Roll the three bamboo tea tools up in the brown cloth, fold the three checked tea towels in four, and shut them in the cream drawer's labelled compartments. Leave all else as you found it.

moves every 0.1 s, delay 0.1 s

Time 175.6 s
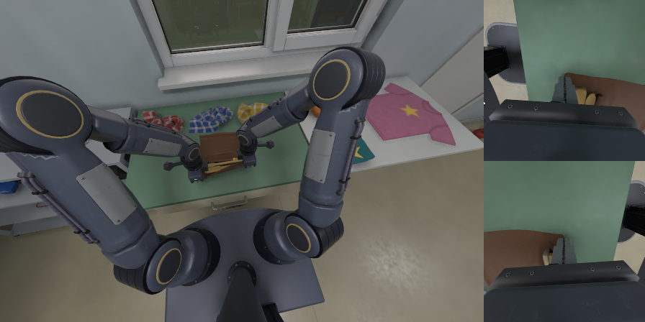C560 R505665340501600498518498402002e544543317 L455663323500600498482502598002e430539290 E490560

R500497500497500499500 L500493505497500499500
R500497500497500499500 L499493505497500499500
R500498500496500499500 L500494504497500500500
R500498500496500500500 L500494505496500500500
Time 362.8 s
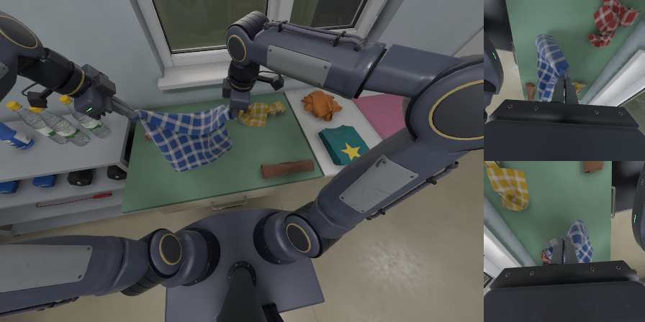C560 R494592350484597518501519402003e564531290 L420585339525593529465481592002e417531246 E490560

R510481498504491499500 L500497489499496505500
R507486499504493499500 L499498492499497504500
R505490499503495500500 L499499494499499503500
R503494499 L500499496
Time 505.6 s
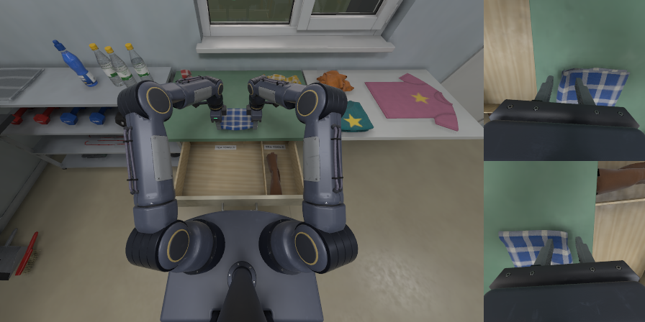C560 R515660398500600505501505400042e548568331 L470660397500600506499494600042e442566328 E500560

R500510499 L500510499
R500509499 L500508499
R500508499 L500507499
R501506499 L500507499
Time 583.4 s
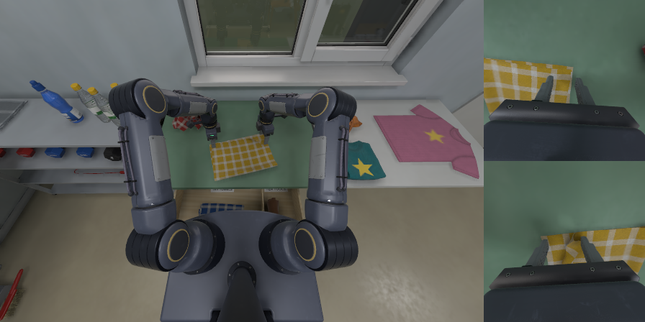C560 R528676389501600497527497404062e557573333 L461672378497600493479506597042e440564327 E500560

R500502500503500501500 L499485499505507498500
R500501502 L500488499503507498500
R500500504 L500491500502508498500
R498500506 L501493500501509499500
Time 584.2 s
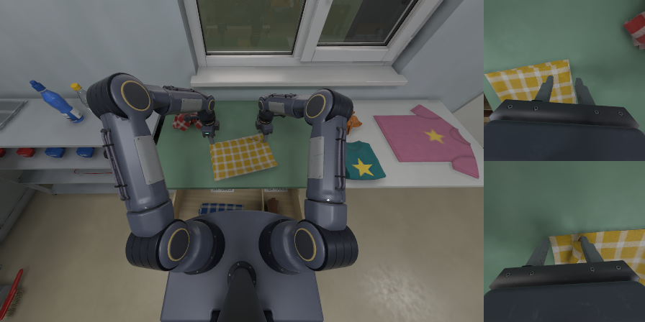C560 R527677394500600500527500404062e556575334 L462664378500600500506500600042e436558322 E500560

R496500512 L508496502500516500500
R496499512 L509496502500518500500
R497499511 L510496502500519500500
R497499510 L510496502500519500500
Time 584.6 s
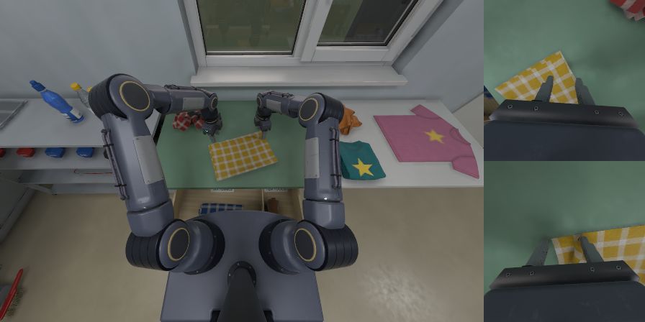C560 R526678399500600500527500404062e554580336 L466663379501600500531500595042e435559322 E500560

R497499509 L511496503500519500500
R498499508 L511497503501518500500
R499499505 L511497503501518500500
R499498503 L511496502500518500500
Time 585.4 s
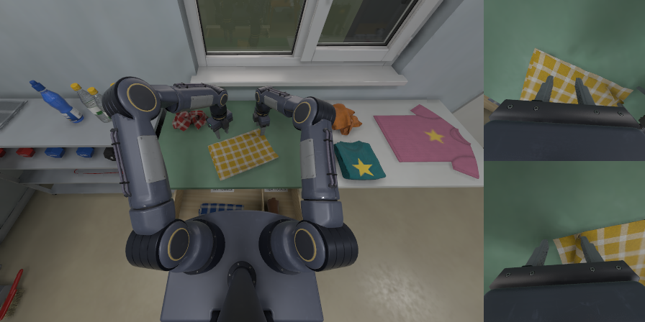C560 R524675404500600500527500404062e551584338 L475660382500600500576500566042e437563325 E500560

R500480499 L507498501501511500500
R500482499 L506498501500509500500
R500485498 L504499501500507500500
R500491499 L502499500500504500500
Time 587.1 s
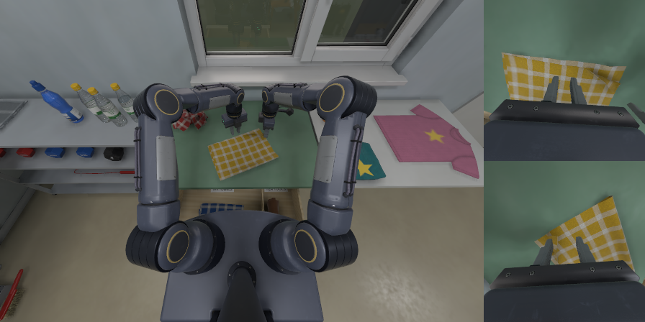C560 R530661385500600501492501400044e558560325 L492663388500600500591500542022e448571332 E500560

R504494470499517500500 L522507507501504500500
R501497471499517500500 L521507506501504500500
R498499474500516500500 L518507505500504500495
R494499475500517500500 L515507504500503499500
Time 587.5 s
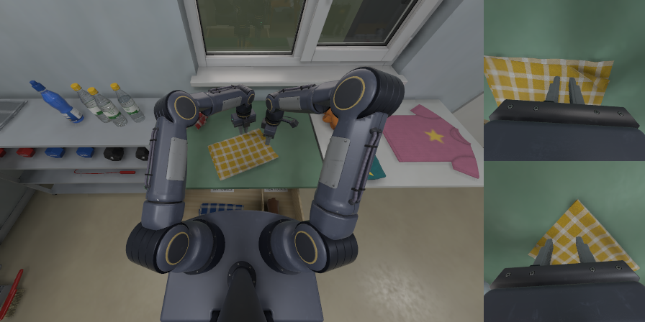C560 R532659372500600500466500406044e559551317 L502667391500600500593500536017e456578335 E500560

R490500474500518500500 L511507502500502499500
R486501473500518500500 L506506501501501500500
R484501473499518500500 L502507500
R482501473499519500500 L500508499
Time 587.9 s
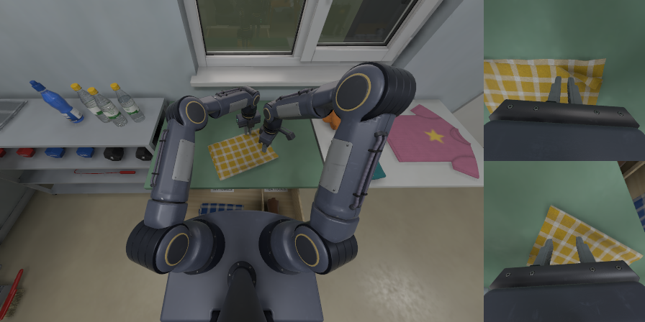C560 R528660361500600501443500418044e556546312 L507670393500600500594500533012e461582336 E500560

R480502475500519500500 L499509499
R480502477500518499500 L499508499
R480501477500517500500 L500508499
R482501479500515500500 L500508500
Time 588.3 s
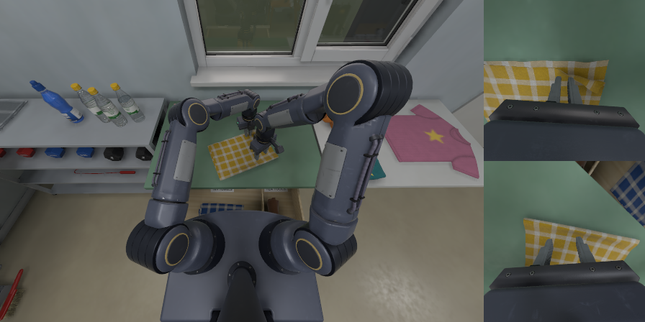C560 R520661351500600500422500437044e548542308 L507674393500600500594500533012e461585336 E500560

R484501483500513500500 L500507499
R486501486500510500500 L499505499
R489501489500508500500 L499504499
R493501492500505500500 L500503499
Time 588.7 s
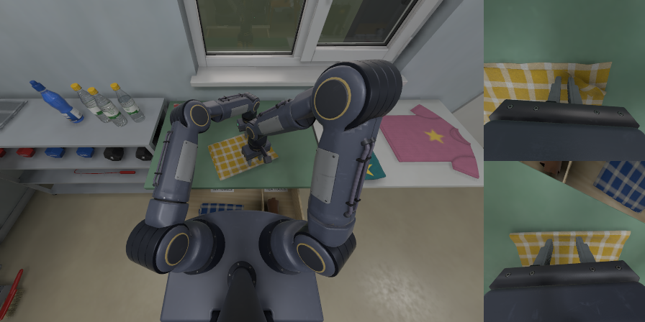C560 R513661343500600500411500454044e542540304 L507677393500600500594500533012e462586337 E500560

R496500496500502500500 L500503499
R498499498500501500500
L500501499500501500506
L502501499500503500500
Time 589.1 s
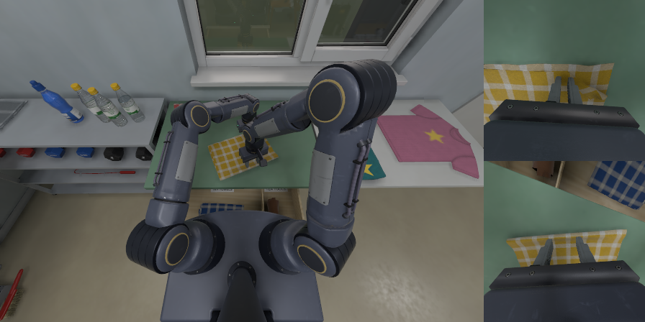C560 R511662341501600500409501459044e540540304 L507678393500600500594500533012e462587337 E500560

L503501499500505500514
L504501499500506500500
L505501499500507500522
L505501499499506500500
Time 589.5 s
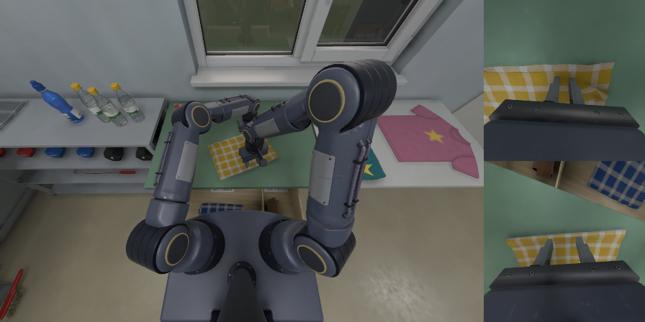C560 R511662341500600500409500459044e540540304 L508678393500600501596500527024e462588337 E500560

L505501499499504500507
L505501499
L505501499500500500507
L505501499
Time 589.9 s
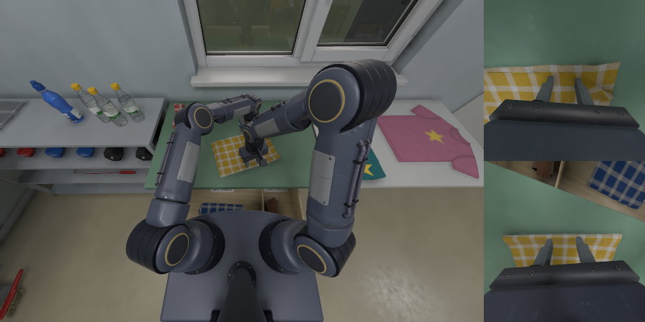C560 R511662341500600500409500459044e540540304 L510678393500600500598500521040e464589337 E500560

L504501499
hold
hold
hold
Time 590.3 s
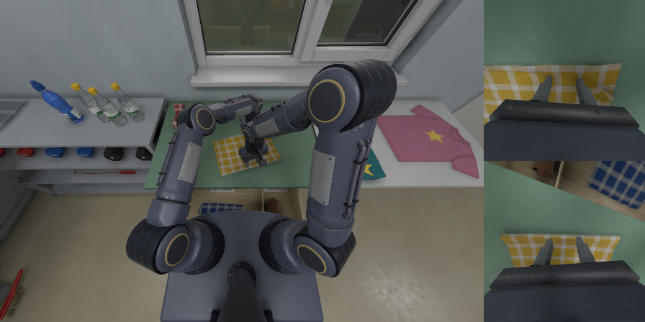C560 R511662341500600500409500459044e540540304 L511678394500600500598500522047e465590337 E500560

L502501499500500500506
L504501499500499500513
L504501499
L504501499500499500517
L504501500500499500500
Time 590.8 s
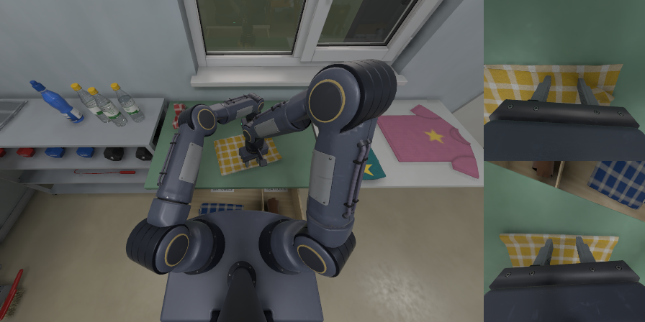C560 R511662341500600500409500459044e540540304 L512678394500600500597500523058e466590337 E500560

L504501500500498500506
L503501500499498500500
L502501500499497500500
L502501500500497500500
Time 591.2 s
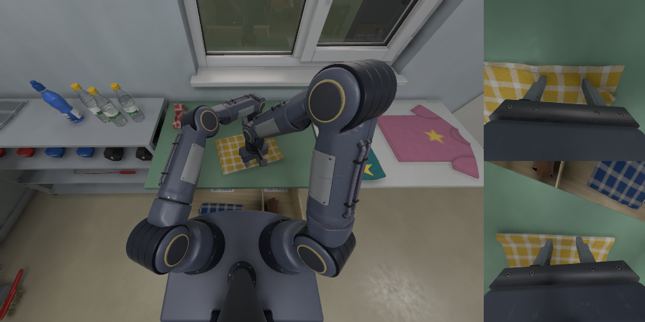C560 R511662341500600500409500459044e540540304 L514678395500600500597500525069e468592337 E500560

L502501500500496500506
L501501501500495500500
L500501501500495500500
L500501501500494500500
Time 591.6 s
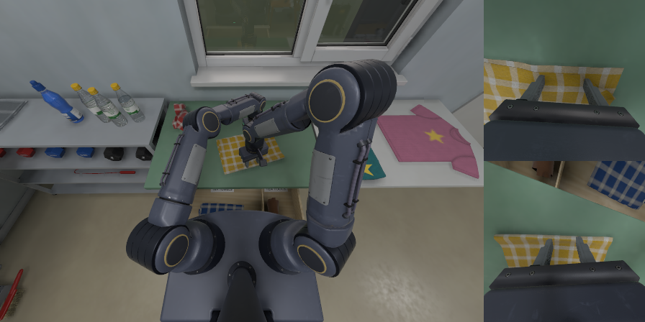C560 R511662341500600500409500459044e540540304 L514678395500600500595500531074e469593337 E500560

L500501501500493500500
L500501501500493500500
L500501501500493500504
L500501501500493500500
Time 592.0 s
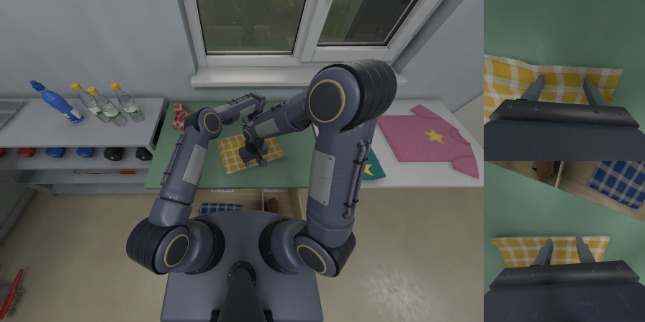C560 R511662341500600500409500459044e540540304 L515678397500600500591499540075e469593337 E500560

L499501501500493500500
L499501502500493500500
L499501501500494500500
L499501500500496500500
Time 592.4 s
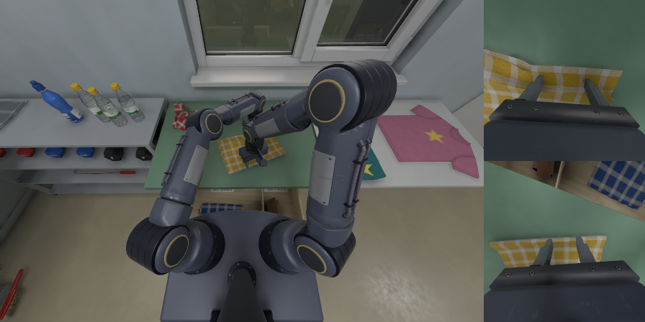C560 R511662341500600500409500459044e540540304 L514678398500600500587499549078e470594337 E500560

hold
L499501499500499500500
hold
hold
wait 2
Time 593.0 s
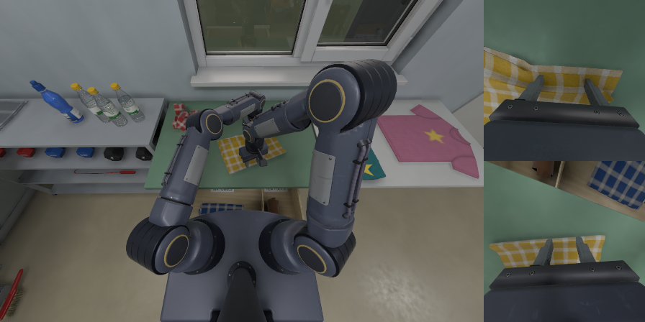C560 R511662341500600500409500459044e540540304 L514678398500600500586499552078e470594337 E500560

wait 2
L499500499
L498496498500501500500
L496492497500503500492
L495486496500504500500
L494483496500505500500
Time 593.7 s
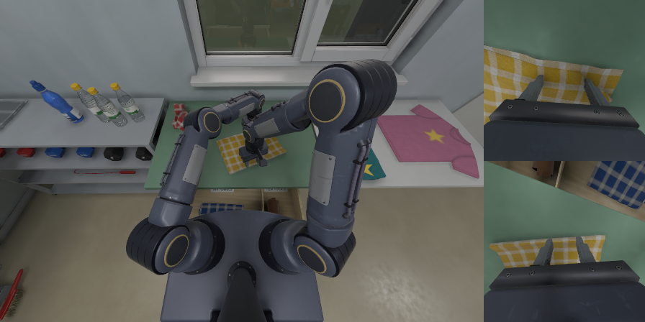C560 R511662341500600500409500459044e540540304 L513676397500600500587500549079e469593337 E500560

L493482496500505500500
L493483496500505500492
L494486497500504500492
L496490498500503500493
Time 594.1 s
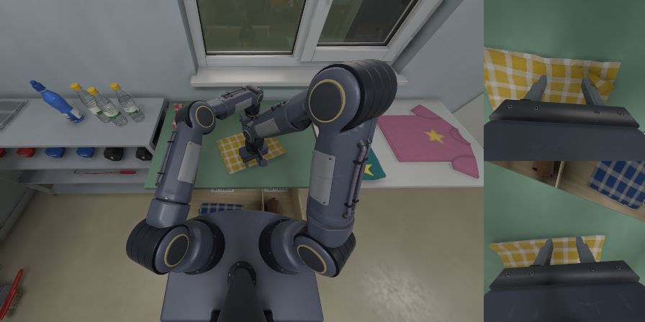C560 R511662341500600500409500459044e540540304 L510669396500600501590499543062e466586336 E500560

L498495498
hold
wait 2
R503502502
R506504506501500501500
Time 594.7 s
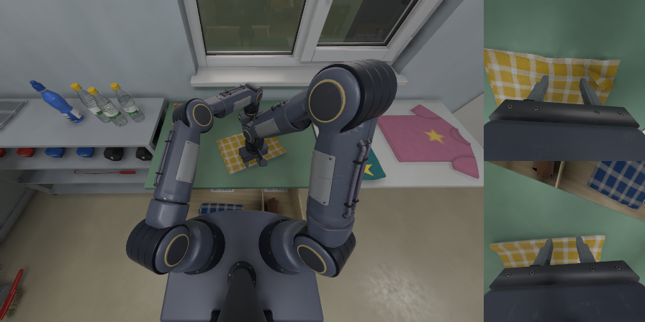C560 R511662341500600500409500459044e540540304 L510667396500600500591500541059e464584336 E500560

R508506510
R510508513502500501500
R511509514
R512510513502501501500
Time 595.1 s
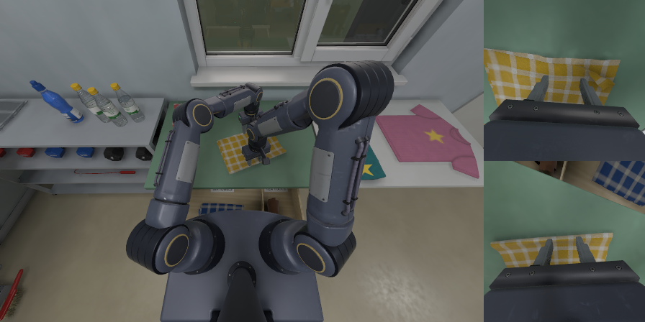C560 R514664346499600502409500459044e541542307 L510668396500600500591500541059e464584336 E500560

R510510512502501501500
R508510510502500500500
R505510506
R502510502501500500500 L499499499
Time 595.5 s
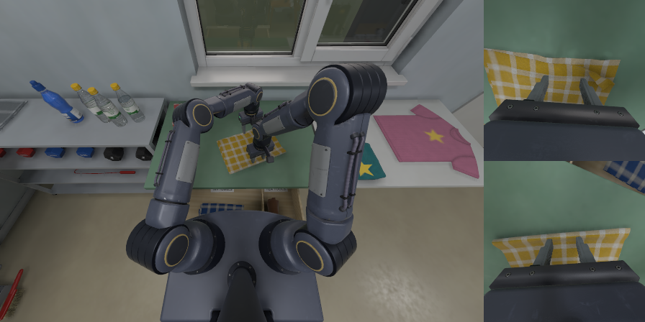C560 R519669351498600504409500459044e543545311 L510668396500600500591500541059e464584336 E500560

R501510500
R500510499
R500510499
R500509499
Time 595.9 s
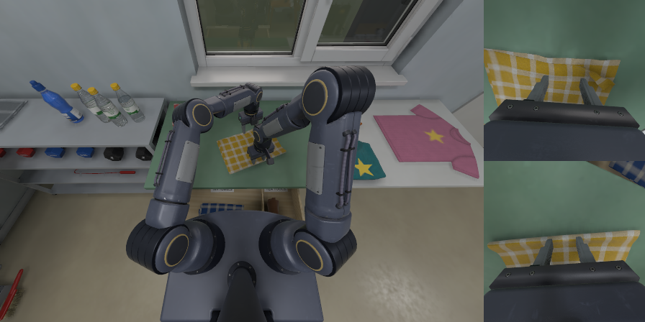C560 R519674352498600505409500459044e541548314 L510667396500600500591500541059e464584336 E500560

R500508499
R500506499
R500505499
R499504499
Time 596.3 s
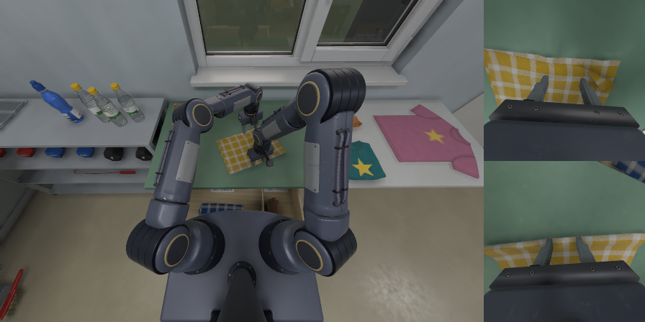C560 R519677352498600505409500459044e540550316 L510667396500600500591500541059e464584336 E500560

R499503500
R500502500
R500502499
hold
hold
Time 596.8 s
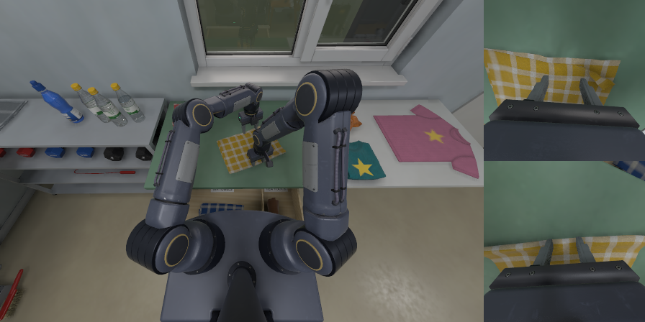C560 R519679352498600505409500459044e540551317 L510668396500600500591500541059e464584336 E500560

R500502499500500500494
hold
hold
hold
R500502499500500500496
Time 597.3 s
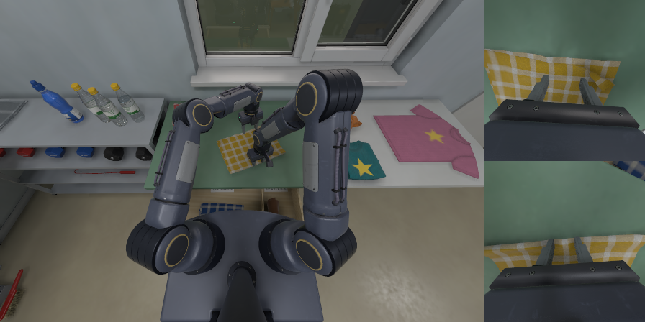C560 R519679352498600505409500459038e540551317 L510668396500600500591500541059e464584336 E500560

hold
R500502499500500500495
hold
R500502499500500499495
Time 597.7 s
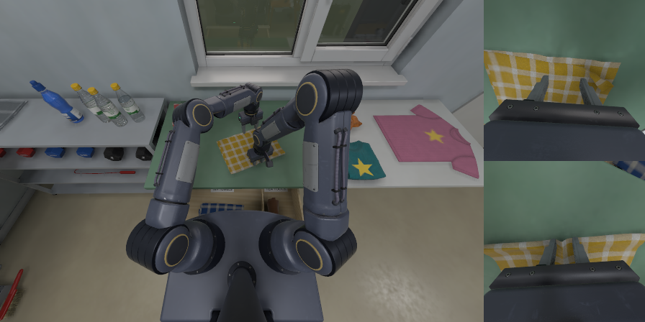C560 R519679352498600505409500459030e540551317 L510667396500600500591500541059e464584336 E500560

hold
R501502499500500500496
hold
R501502499500500500495
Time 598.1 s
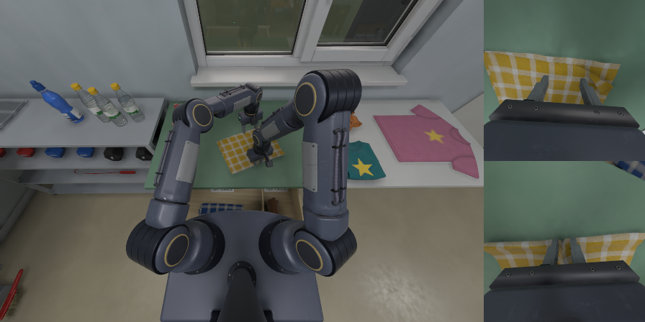C560 R519679352498600505409500459021e540551317 L510667396500600500591500541059e464584336 E500560

hold
R500502498500501500495
hold
hold
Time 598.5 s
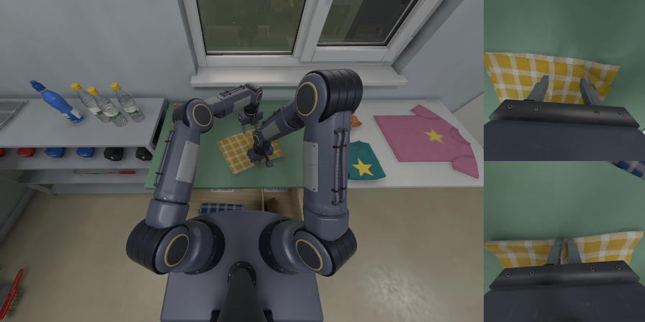C560 R519679352498600505409500460012e540551317 L510667396500600500591500541059e464584336 E500560

R500502498500500499497
R500502498500500499497
hold
R501502498499499500497
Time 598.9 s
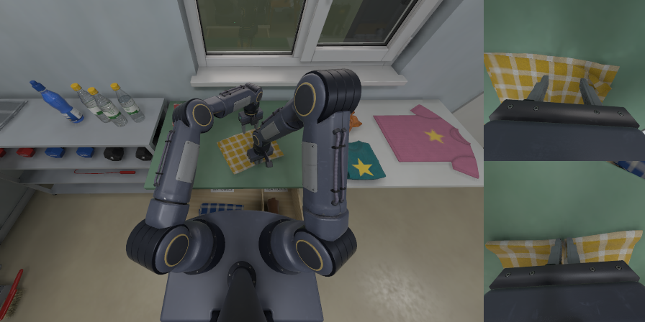C560 R519679352498600505408501460009e539551317 L510667396500600500591500541059e464584336 E500560

R500502498499499500497
R500502499500500500497
hold
hold
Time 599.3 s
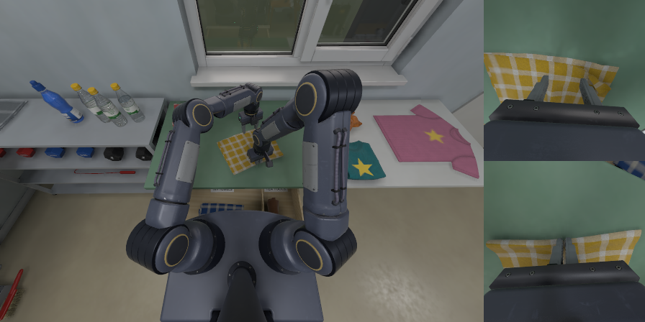C560 R519679352498600505409500459005e540551317 L510667396500600500591500541059e464584336 E500560

hold
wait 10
R500500498 L502499498500497500500
R500499498 L504499497501494499497
R500498499 L507498496502492499500
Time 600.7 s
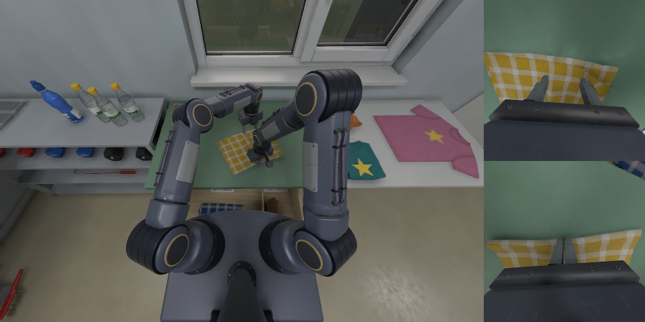C560 R519679352498600505409500460003e540551317 L510667396500600500590500543059e465584336 E500560

R500496499 L508497496503490498500
R500496499 L510498495503488498500
R499497498 L511498495504487498500
R499499497 L512498495504485498500
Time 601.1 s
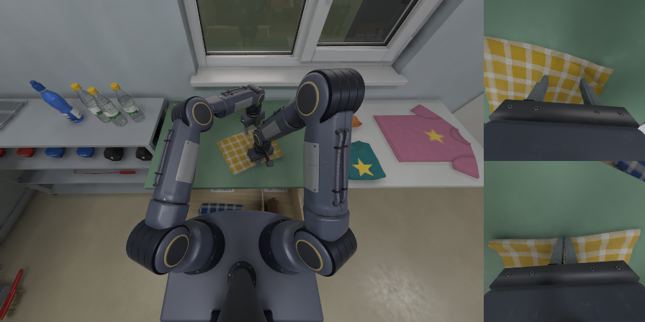C560 R519678352498600505409500460003e540550316 L513667394502600504583496555059e465581335 E500560

R500499495 L512498495504484497500
R501499493 L513497494504483497500
R501499491 L513497494504482497500
R500500489 L514497494504482497493
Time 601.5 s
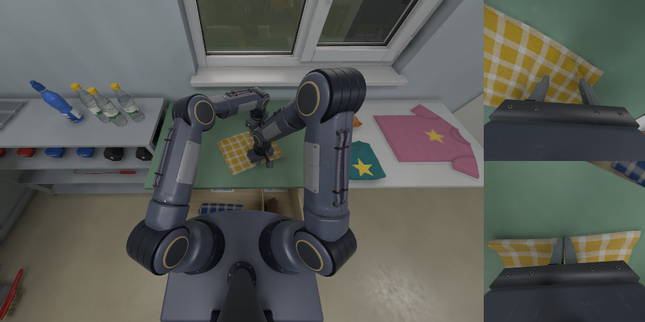C560 R519677350498600505409500460003e540549315 L519666392504599511567489573056e468577332 E500560

R500500488 L514498494505482497500
R500499487 L515497493505482497500
R501499487 L514497494504483497496
R501499487 L514497494504483497500
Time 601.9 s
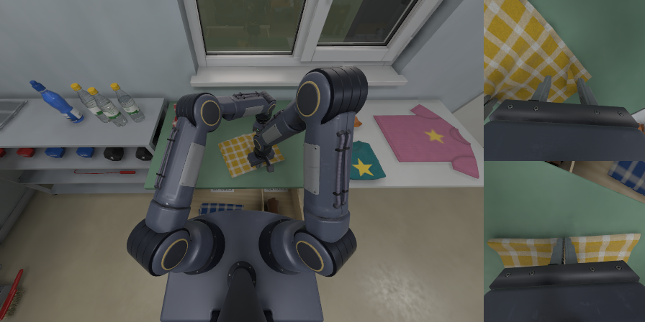C560 R519677345498600505409500460003e539548314 L525665390504598519545481587049e473573329 E500560

R501500487 L513498494504483498500
R500500487 L512498494504484498500
R500499488 L510498495504486498494
R500499488 L510498496503487498500
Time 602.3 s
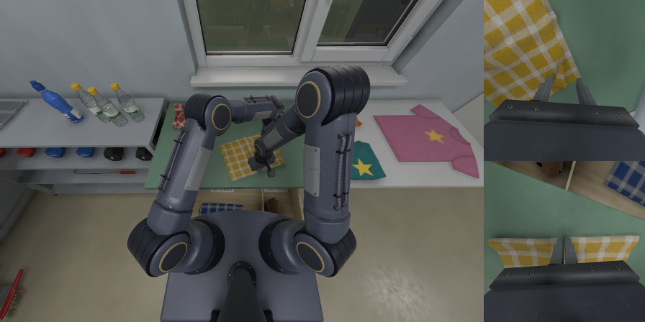C560 R520677340498600505409500459003e538546312 L531665388502597525521475594045e480571325 E500560

R500499490 L509498496503489498500
R500500492 L506498497503491498500
R500500493 L505498497502493499500
R500499495
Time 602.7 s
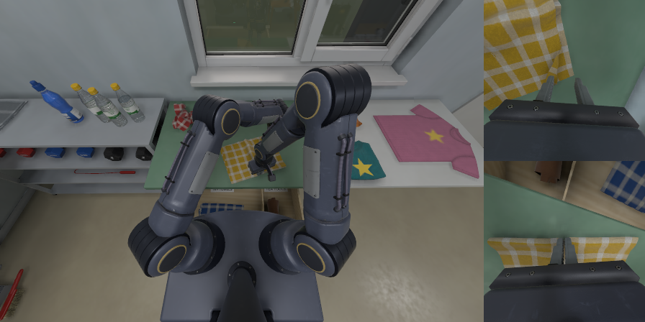C560 R520677336498600505409500459003e537545310 L535664387500595530504470595039e485569322 E500560

L501499498500498500500
hold
hold
L500500499
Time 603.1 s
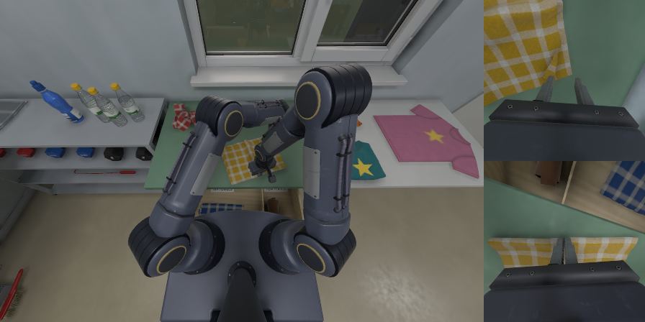C560 R520677335498600505409500460003e537545310 L536664386499595531500469595039e486570321 E500560

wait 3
L499499499
hold
L499499499
L499499499
hold
hold
Le496502503
Le490505508
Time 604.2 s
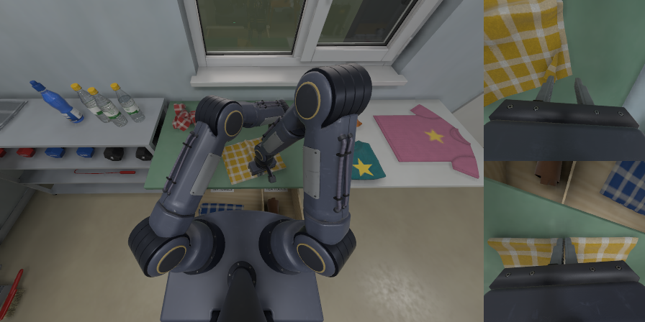C560 R520677335498600505409500460003e537545310 L535664386499595531500469595039e486570321 E500560

Le485507512
Le483509513
Le483511513
Le484513513
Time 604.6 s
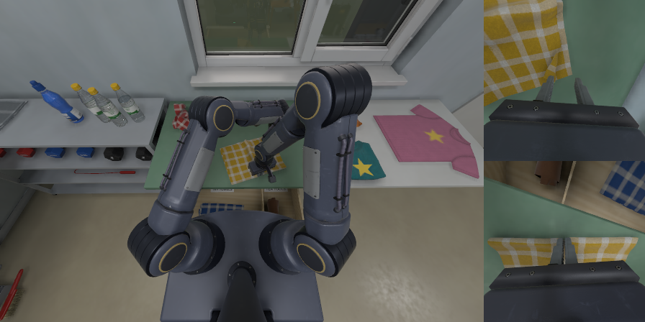C560 R520677335498600505409500460003e537545310 L535664386499595531500469595039e481572325 E500560

Le484514513
L500500498501500500500e488511510
L501503495
R500500499 L503506492502500499500
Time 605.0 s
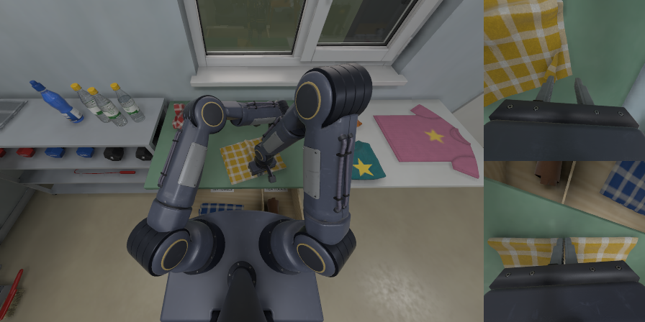C560 R520677335498600505409500459003e537545310 L536664386499595531500469595039e475577330 E500560

L503508490503500500500
L504509488503500500500
L505510488503500500500
L503510490503500500500
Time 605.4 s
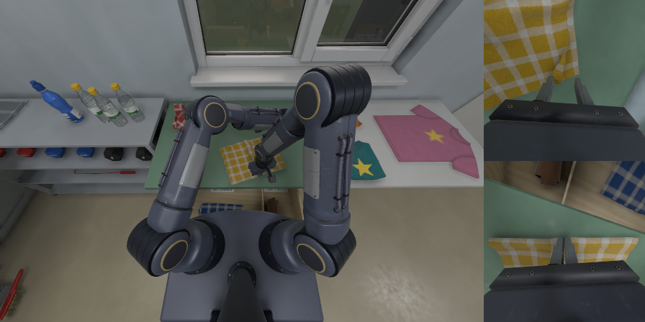C560 R520677335498600505409500460003e537545310 L537668382500594535500465594039e476576329 E500560

L502509492
L501509494501500500500
L500508497e500507503
L500508499e497511506
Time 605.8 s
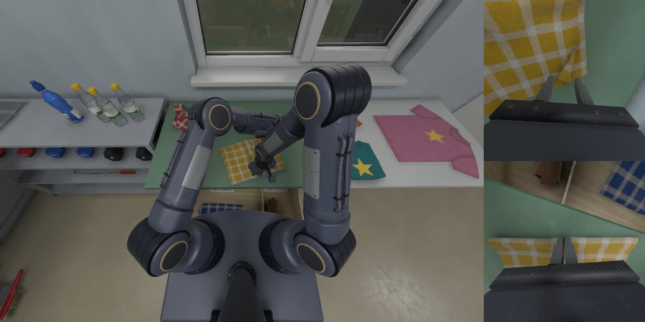C560 R520677335498600505409500460003e537545310 L538673379499593537500463593039e479576328 E500560

L500507500e496511506
L500505500
L499503500
L499501501e502500499
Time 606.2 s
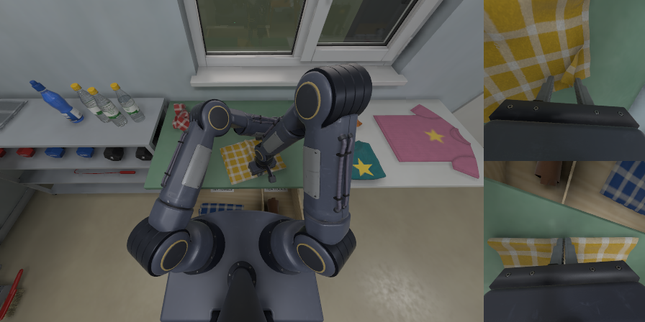C560 R520677335498600505409500460003e537545310 L539676379499593537500463593039e478580330 E500560

L499500503
L499500506
L499500507
L499500507
